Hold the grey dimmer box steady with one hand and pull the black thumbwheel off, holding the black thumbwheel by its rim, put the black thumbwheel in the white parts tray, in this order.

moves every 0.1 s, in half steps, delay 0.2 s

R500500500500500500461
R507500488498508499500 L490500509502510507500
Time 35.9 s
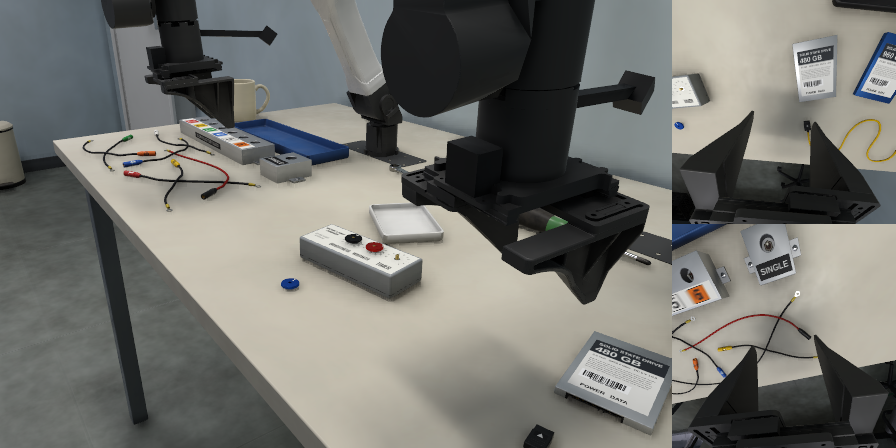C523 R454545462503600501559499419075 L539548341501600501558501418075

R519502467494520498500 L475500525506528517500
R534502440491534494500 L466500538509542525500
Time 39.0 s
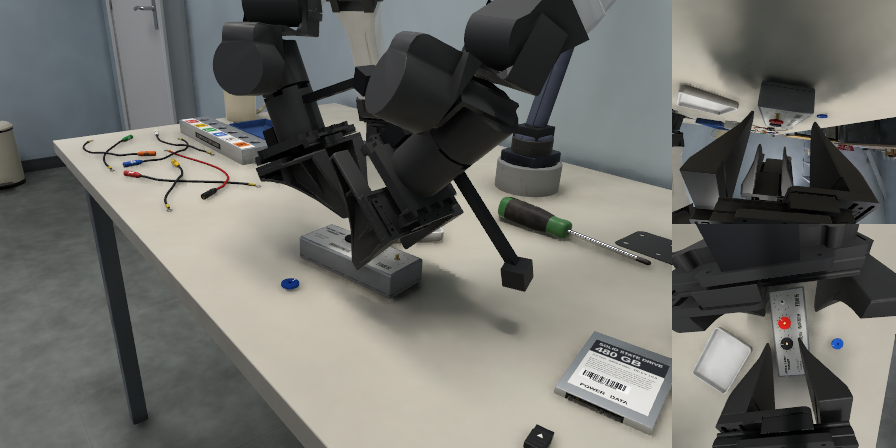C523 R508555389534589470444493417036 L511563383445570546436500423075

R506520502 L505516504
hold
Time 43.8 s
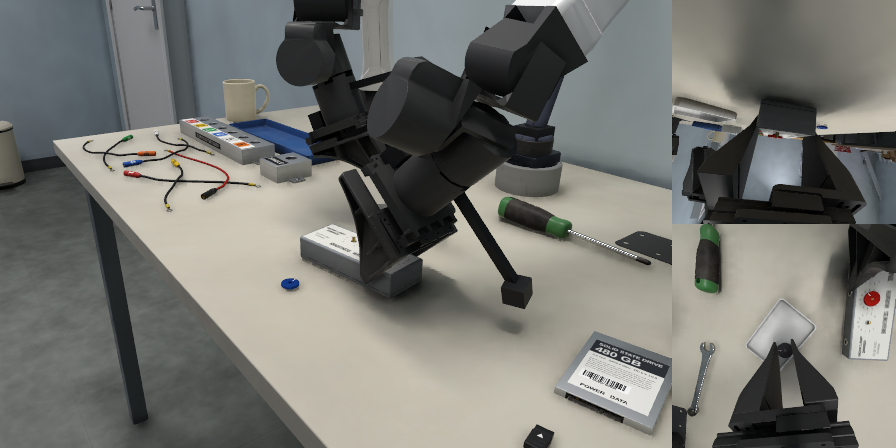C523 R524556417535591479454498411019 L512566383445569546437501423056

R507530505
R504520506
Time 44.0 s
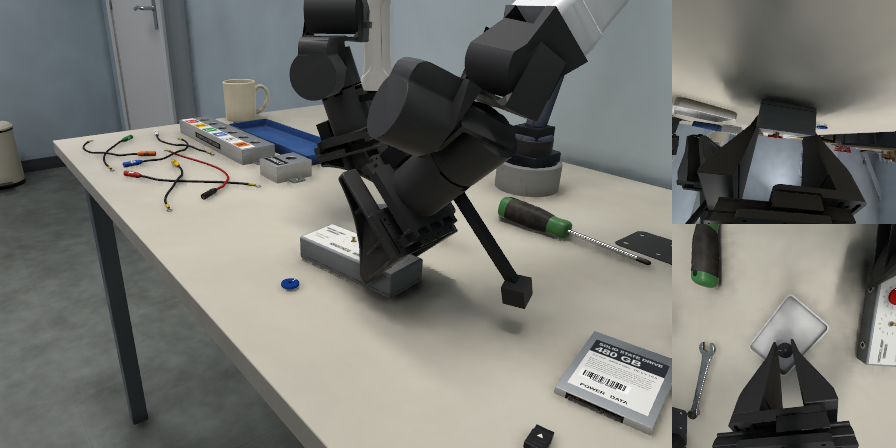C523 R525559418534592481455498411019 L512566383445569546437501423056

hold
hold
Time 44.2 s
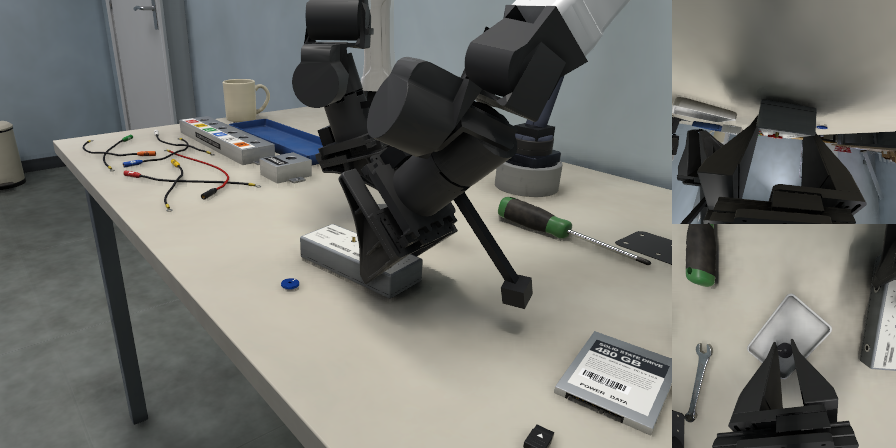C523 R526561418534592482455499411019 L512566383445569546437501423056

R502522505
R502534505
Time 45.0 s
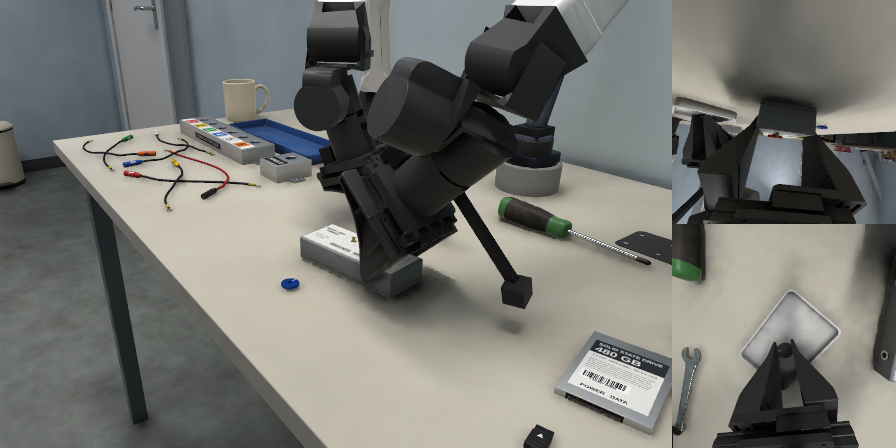C523 R526568418534592482455499411019 L512566383445570546437501423056

hold
R502510505504500501512 L496496499500500500519
R500506504 L496492499
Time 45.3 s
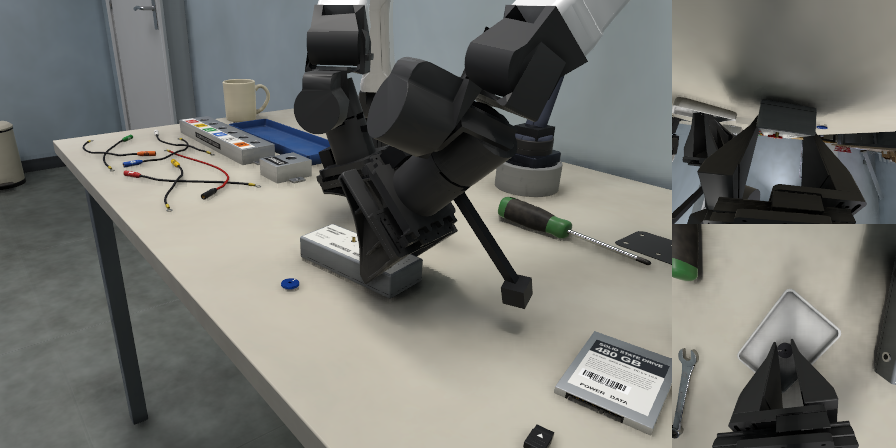C523 R526568418534592482455499411019 L512566383445570546437501423056

R499496504 L497482501
R499480504 L498468499
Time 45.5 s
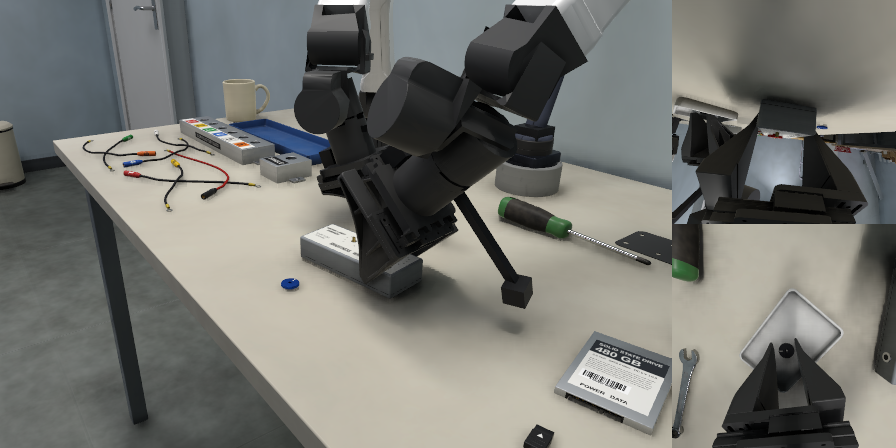C523 R526568418534592482455500411031 L512566383445570546437501423075

R495450502 L501440492
R489420500 L504410489
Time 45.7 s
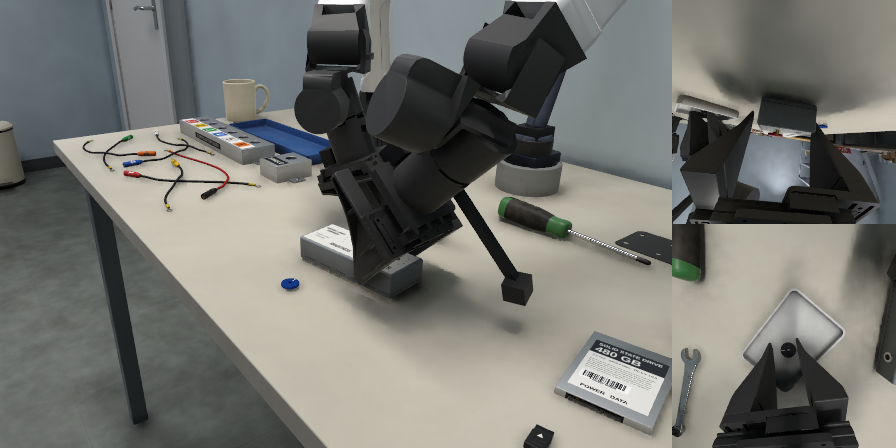C523 R526567419535592484455502411031 L512564383445570546437502422075

R482404508 L512398481
R470408521 L522404476
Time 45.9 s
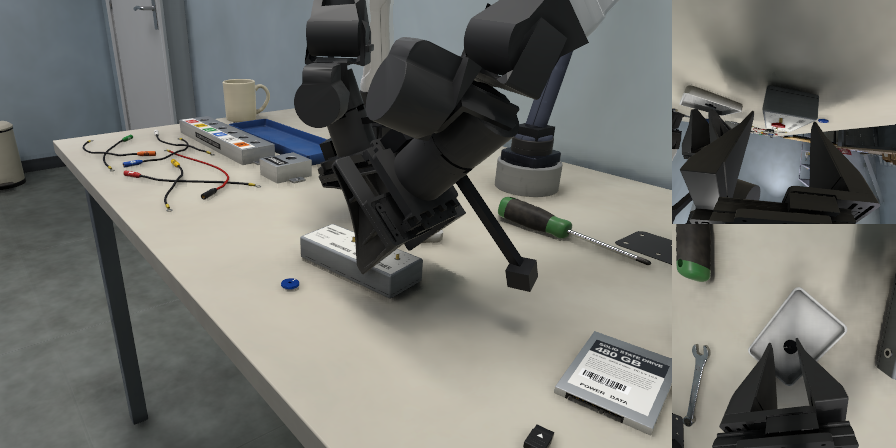C523 R526561419535592485455503411031 L513557382446571546437502422075

R462428532497500503500 L532424472
R460446531 L537444471
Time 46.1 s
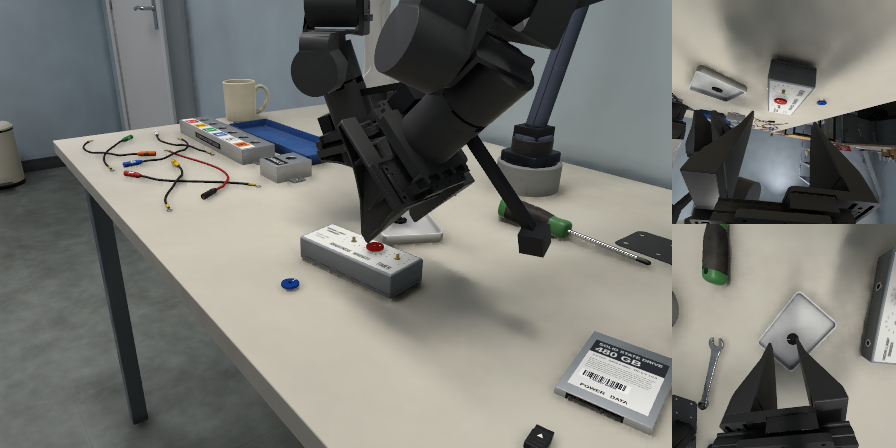C523 R524552421535593485456502410031 L515548380445570546437501422075

R472468521 L524464482
hold
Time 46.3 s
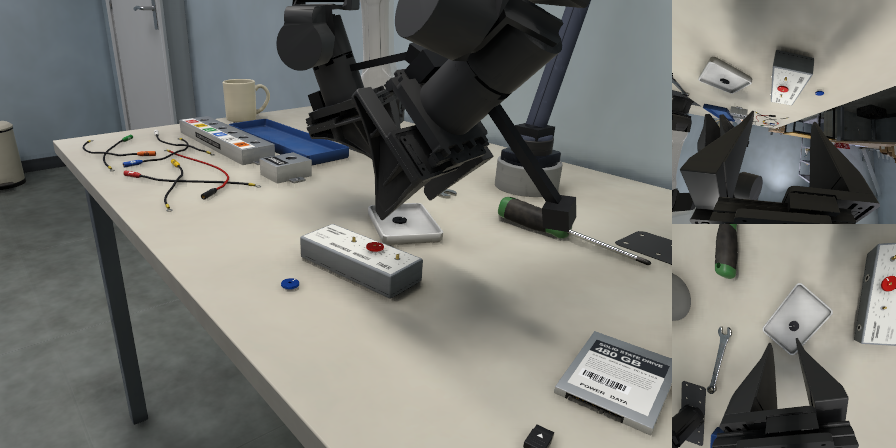C523 R519547425535593485456502410031 L520543376446571546437502422075

R494488500 L499484497
hold
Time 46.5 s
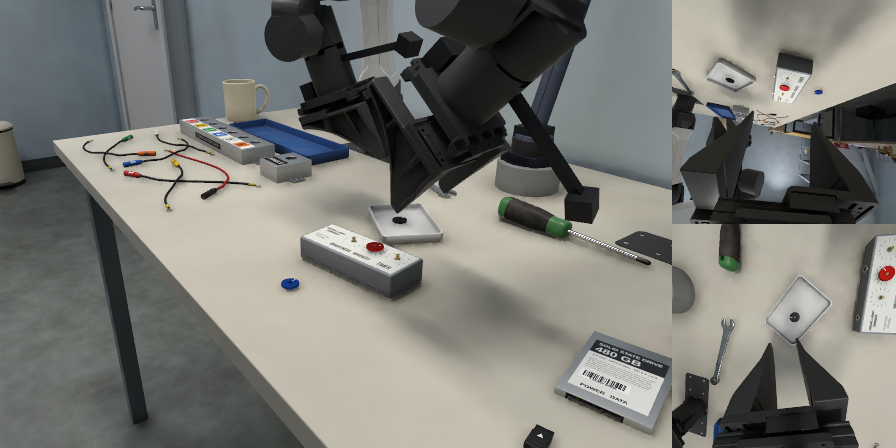C523 R519546426535593485456502410031 L520543376446571546437502422075

hold
hold
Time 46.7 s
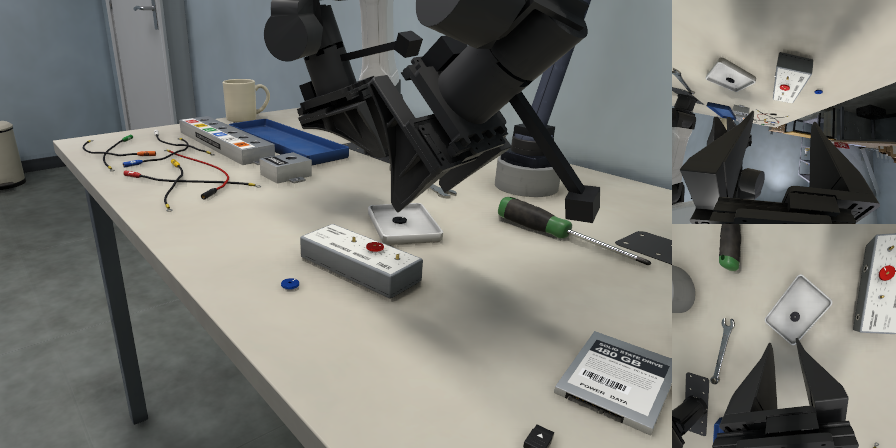C523 R519546426535593485456502410031 L521543376446571546437502422075

hold
hold
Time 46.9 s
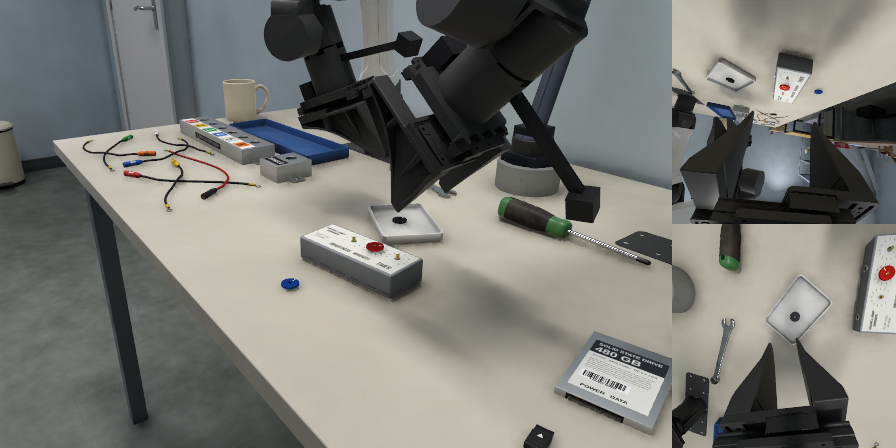C523 R519546426535593485456502410031 L521543376446571546437502422075

hold
hold
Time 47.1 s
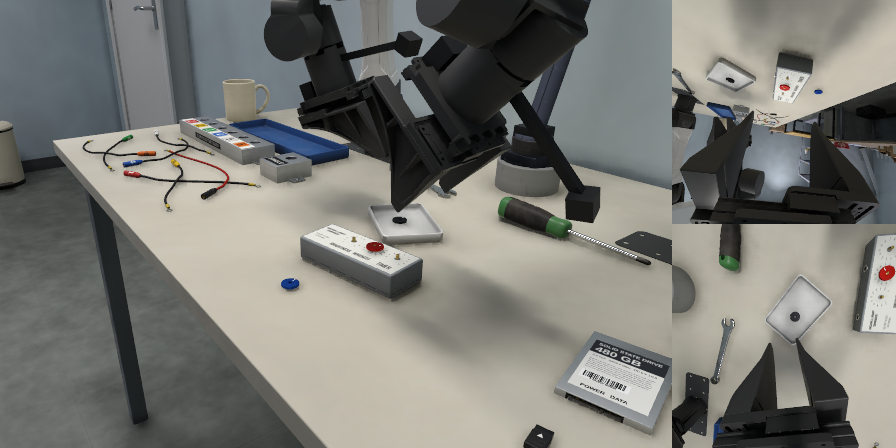C523 R519546426535593485456502410031 L521543376446571546437502422075

hold
hold
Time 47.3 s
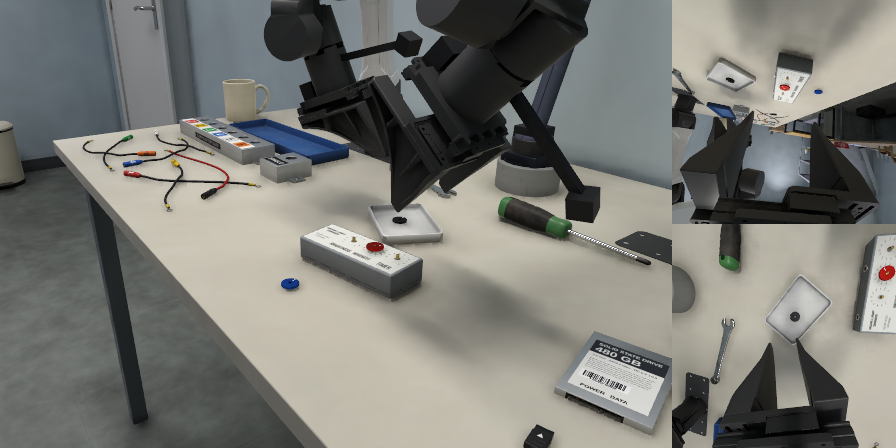C523 R519546426535593485456502410031 L521543376446571546437502422075

done
